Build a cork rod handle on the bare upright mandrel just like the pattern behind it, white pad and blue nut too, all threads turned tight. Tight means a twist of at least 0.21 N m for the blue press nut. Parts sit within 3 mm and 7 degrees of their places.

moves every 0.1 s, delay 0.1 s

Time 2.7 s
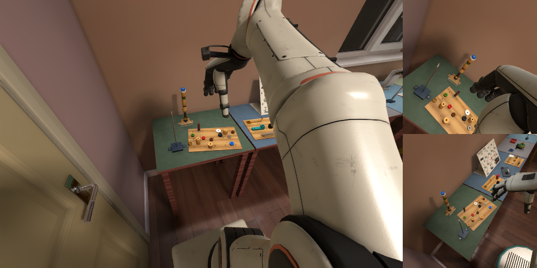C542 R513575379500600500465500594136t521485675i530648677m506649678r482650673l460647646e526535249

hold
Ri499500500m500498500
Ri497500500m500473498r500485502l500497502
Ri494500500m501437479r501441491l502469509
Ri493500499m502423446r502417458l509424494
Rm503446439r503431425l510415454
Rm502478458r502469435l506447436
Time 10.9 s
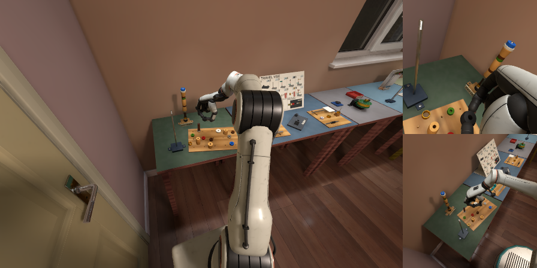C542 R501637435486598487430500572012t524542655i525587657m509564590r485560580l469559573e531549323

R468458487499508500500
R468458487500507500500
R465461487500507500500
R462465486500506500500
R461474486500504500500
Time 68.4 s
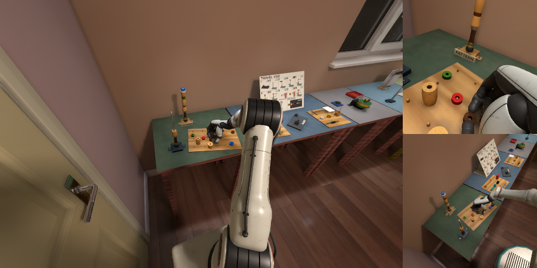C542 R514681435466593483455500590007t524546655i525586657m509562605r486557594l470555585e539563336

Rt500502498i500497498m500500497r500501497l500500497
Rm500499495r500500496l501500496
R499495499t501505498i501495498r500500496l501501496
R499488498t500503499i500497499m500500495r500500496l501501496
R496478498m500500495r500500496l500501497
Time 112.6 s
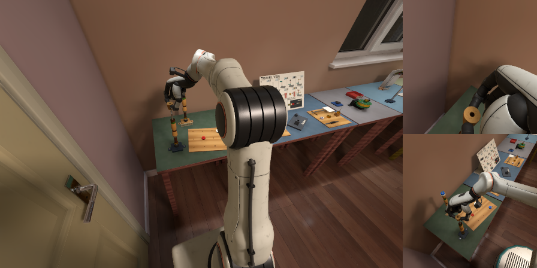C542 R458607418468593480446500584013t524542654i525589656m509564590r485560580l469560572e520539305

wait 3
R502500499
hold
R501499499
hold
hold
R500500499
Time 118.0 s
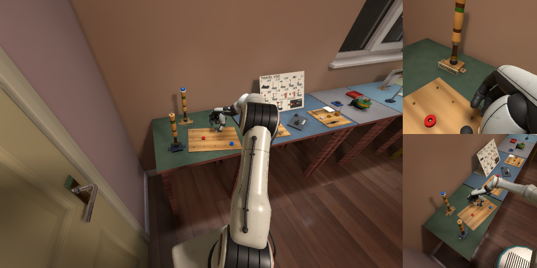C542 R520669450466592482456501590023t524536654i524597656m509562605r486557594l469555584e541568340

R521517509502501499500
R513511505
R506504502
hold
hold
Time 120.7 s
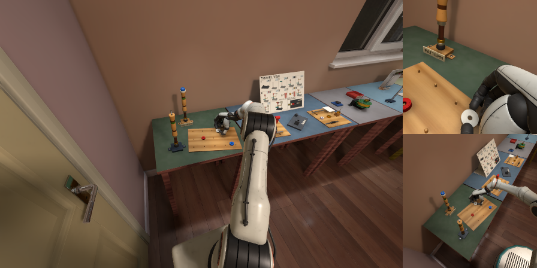C542 R528682457466593484458501591015t524541654i524592656m509562605r486557594l469555584e546582347

Rt500498500i500499500
Rt500501499i500498499m500500498r500500498l501500499
R499500499t500504498i501496498m500499495r500500496l501501496
Rr500500496
R500498499t501506499i501494498m500500495r500500496l501501496
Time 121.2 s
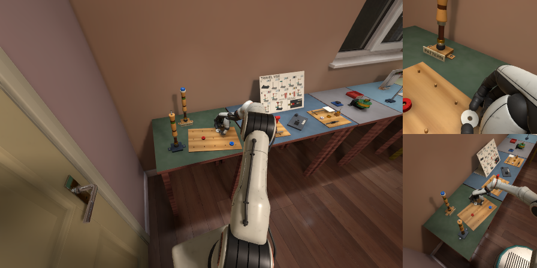C542 R527682457466593484458501591015t524540654i525590656m509561602r486557591l470556582e546582347

R500494499t501506498m500500495r500500496l501501497
R498487498i501494498r500501496l501501497
R494478496t501507498m500500496r500501496l500501497
R489470493500499500500m500500496r500501496l500501497
R480464489
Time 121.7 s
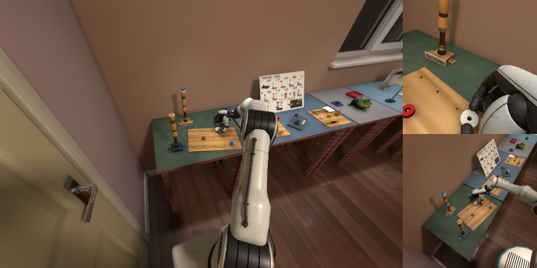C542 R526675456466593484458500591014t524540655i525590656m509561595r486558585l470558576e545578346

R473461485500498500500m500501496r499501496l500501497
R469461483
R469462483499498500500
R468463482499497500500m500502498r500502499
R468462482
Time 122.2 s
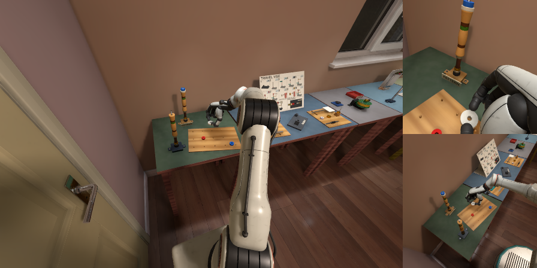C542 R511655448467593483455500589015t524540655i525590656m509563590r486559580l469559573e538563336

R467462482499497500500
R468463482
R468462482500497501500
R468462482500497501500
R469463482499497500500
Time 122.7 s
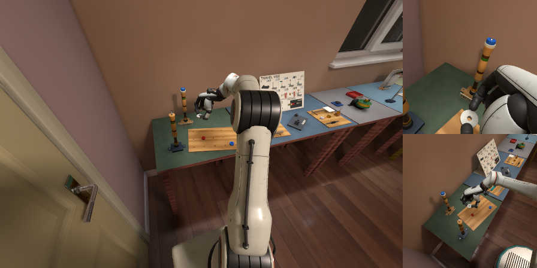C542 R494635438467593482451500587016t525540655i525590656m509564589r486560580l469559573e530551324

R468462482499497500500
R468462482
R468464482500498501500
R465468480500498500500
R463474479499498500500
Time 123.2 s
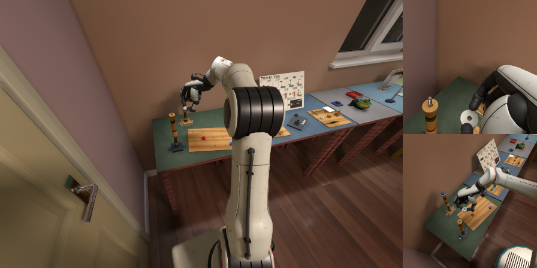C542 R476615428468593480448500585016t525540655i525590656m509564589r486560580l469559573e525543314

R464483479
R468492482500499501500
R476498487
R485501491
R494501495
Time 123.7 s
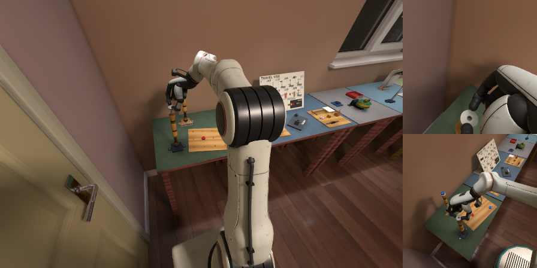C542 R459609419469593479446501584016t525540655i525590656m509564589r486560580l469559573e521540306

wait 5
R501499499
hold
R501499499
hold
hold
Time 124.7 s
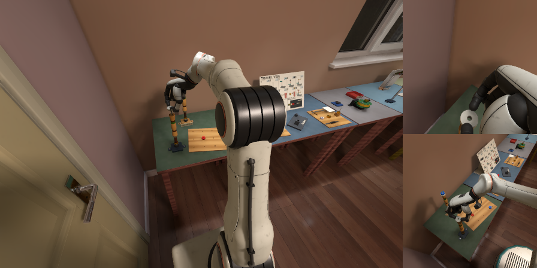C542 R458610418468593479446500584016t525540655i525590656m509564589r486560580l469559573e520540305

R501501499
R502503499
R503504499
R502505499
R501505499
R501505499
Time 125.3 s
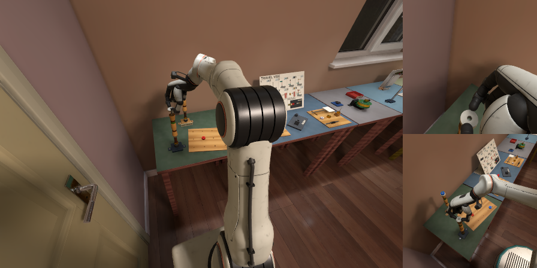C542 R459612418468593479446500584016t525540655i525590656m509564589r486560580l469559573e520540305

R501504499
R500504499
R500504499
R501505499
R501505499
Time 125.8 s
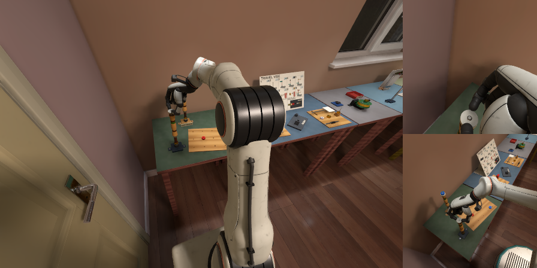C542 R459615418468593479446501584016t525540655i525590656m509564589r486560580l469559573e520540306

R501504499
R500504499
R500503499
hold
R501499499
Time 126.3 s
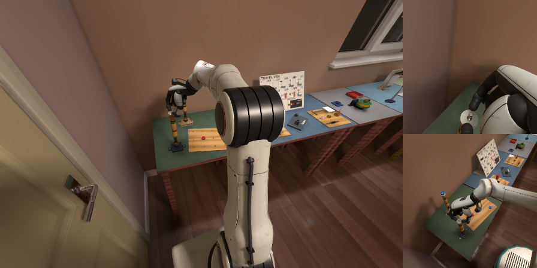C542 R459618418468593479446500584016t525540655i525590656m509564589r486560580l469559573e520540306

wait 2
R501501499t500504498i500497499
Rt500499500i500499500
R501501500i500501500
R502500501t500498500i500502500
R508499503t500497500i500503500
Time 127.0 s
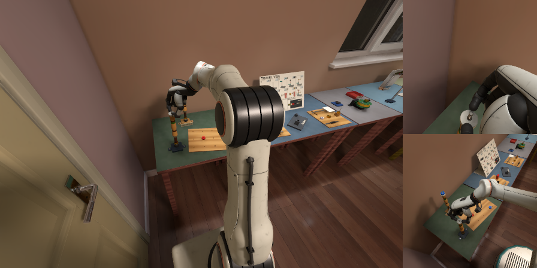C542 R459618418468593479446500584016t525540655i525590657m509564589r486560580l469559573e520540306

R515499506t499495500i499507500m500498505r500498503l501498503
R526502510t499497500m500499508r500499505l500499505
R535507511501499499500m500499508r500499505l500498504
R542515509502499497500m500500509r500499509l501498508
R545522505502498496500m500499508l501498506
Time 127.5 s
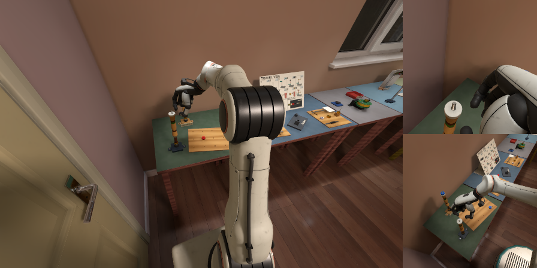C542 R470620423469593480446500584023t524535655i524598657m509563596r486559585l469557577e523541310

R545528501503498496500m500499506r500499506l501499505
R544531499504497495500m500500503l500500502
R543531498504497494500r500500502
R542531498504497494500m500500501
R542531498505496493500
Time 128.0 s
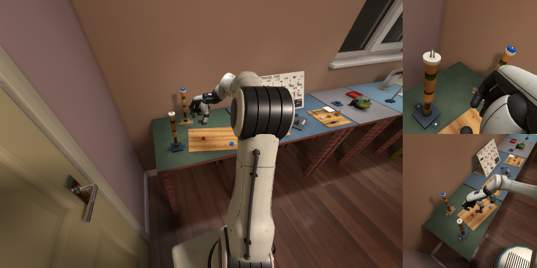C542 R494635425477596485442499582023t524535655i524598657m509562605r486557593l470555584e529543312

R543531498505496493500
R543531498505497493500
R543531498504497493500
R542530497504497493500
R543532498504497494500
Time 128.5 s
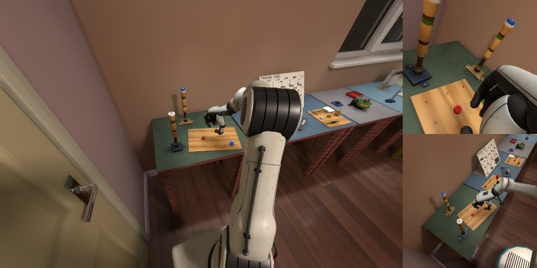C542 R518653425489599492437499578023t524535655i524598657m509562605r486557594l470555584e535545316

R542531498504497495500
R543531498504497495500
R539527498503498496500
R534524498502499497500
R525518499501500498500
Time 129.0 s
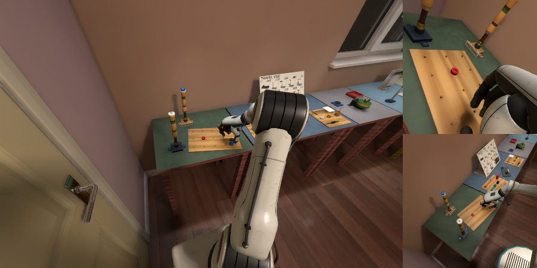C542 R541670425498600499433499574023t524535655i524598657m509562605r486557594l470555584e543550321

R516511499
R507504499
hold
hold
hold
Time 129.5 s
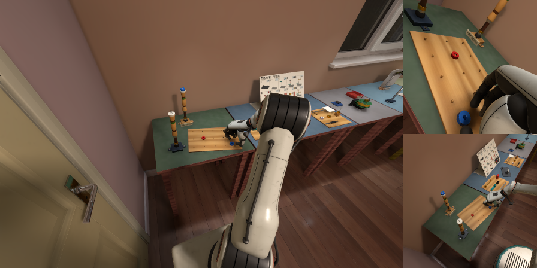C542 R549676425499600500433500574023t524535655i524598657m509562605r486557594l470555584e547553324

hold
hold
R499498499
hold
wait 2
R498503501t500501500i500499500
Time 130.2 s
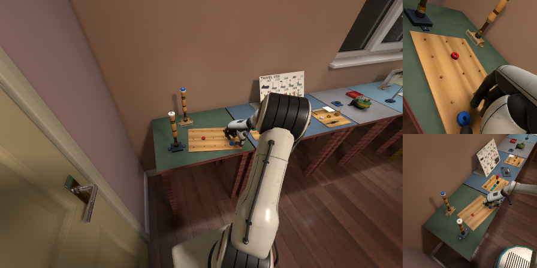C542 R549676425500600500433500574023t524535655i524598657m509562605r486557594l470555584e546553324

R497507502t500504499i500497499m500500498r500500498l501500499
R497511502t500503500i500498500m500500501r499500500l501500500
R498511501t500501500i500499500m500500501
R499510500t500502499i500497499m500500498r500500498l500500499
R499507500t500499500i500499500m500501500r500500501l500500501
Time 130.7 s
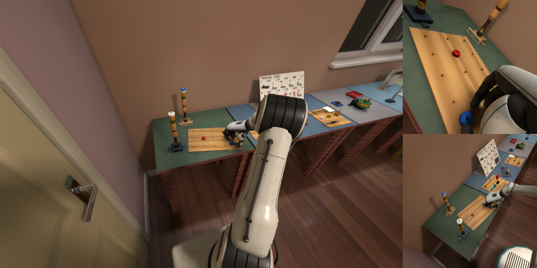C542 R548680426500600499433500574019t524538655i524596656m509562606r486557593l470555584e547555326

Rt500501499i500497499m500500499r500500499l500500499
R500500499t500500501i500500501m500500502r500500501l500500501
hold
Rr500500501
Rt500502500i500497500
Rt501505500i501495500
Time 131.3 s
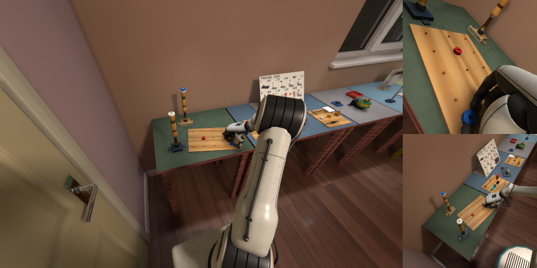C542 R548682426500600500433500574018t524539655i524594657m509562605r486557594l469555584e547556327

Ri501495500
Ri500495500
Rt500498499i500499499
Rt500500499i500497499m500500498r500500498l501500499
Rt500503498i501496498m500499495r500500496l501501496
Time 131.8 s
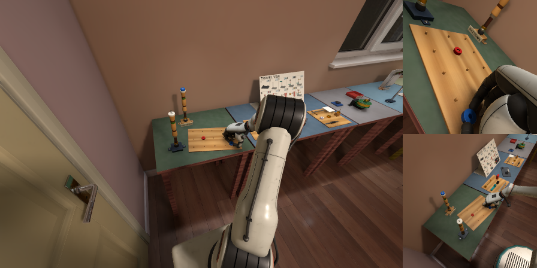C542 R548682426500600500433500574013t524542655i525590656m509562605r486557594l469555585e547556327

Rt501505498i501495498r500500496
R499498499t501507498i501494498m500500495r500500496l501501496
R499493499m500500495r500500496l501501497
R497486499r500501496l501501497
R492476498500499500500m500500496r500501496l500501497
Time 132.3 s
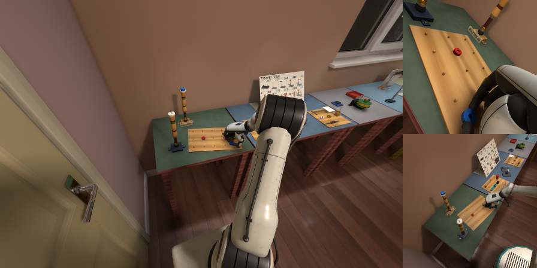C542 R548681426500600500433500574010t524543654i525588656m509561597r486557587l470557579e547556327

R484469498500497500500m500500496r500501496l500501497
R474464497500494499500
R466463496500491500500m500501496r500501496l500501497
R460461496500489500500
R459462497499487500500
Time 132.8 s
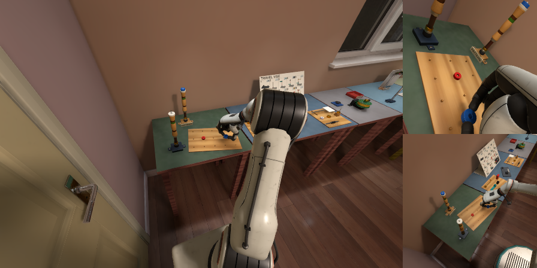C542 R535664425500600500425500566010t525543654i525588656m509562591r486559582l469559574e541549320

R458462497499485501500m500502498r499502498l500501499
R459463497499485501500
R459463496499484501500
R459464496499483501500
R459463497499484501500
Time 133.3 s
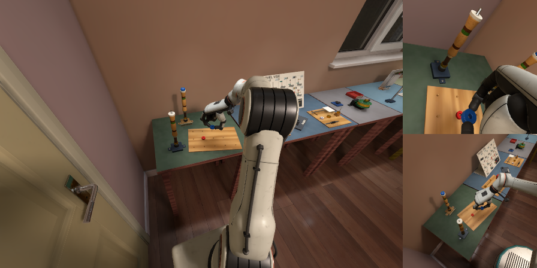C542 R512644423501600500409501543012t525543654i525588656m509564589r486560579l469560573e533545317

R459463497499484501500
R459464497499484501500
R459464496500484501500
R460464496500486501500
R458463496499487501500
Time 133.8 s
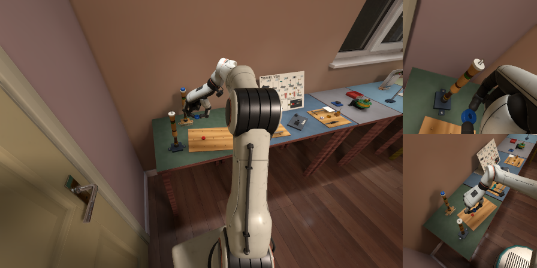C542 R490624421500600500401500514012t525543654i525588656m509564589r486560579l469560573e527546319

R456468497499488500500
R455474497499490500500
R456483496499494501500
R460492496500497501500
R469498497
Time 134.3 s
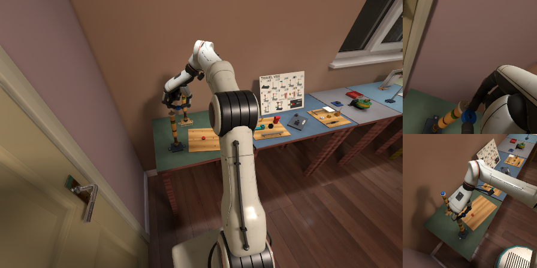C542 R466610419501600499400501496012t525543654i525588656m509564589r486560579l469560573e518551324

R481501498
R492501499
hold
hold
R501499499500500501500
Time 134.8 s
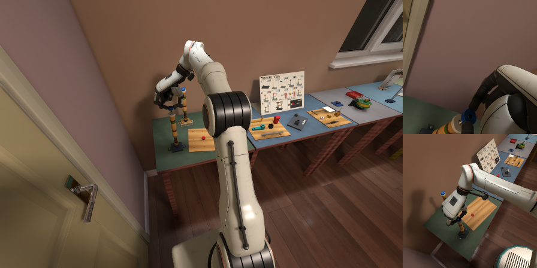C542 R459611419501600500400501496012t525543654i525588656m509564589r486560579l469560573e515552325

hold
R501502500
R502504501
R502505500
R501505499
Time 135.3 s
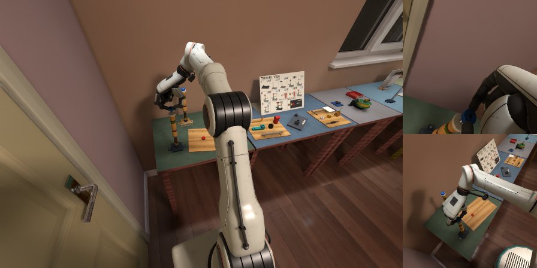C542 R459612419500600499400500496012t525543654i525588656m509564589r486560579l469560573e515553325

R500504499
R500504499
R501505499
R501505499
R501503499
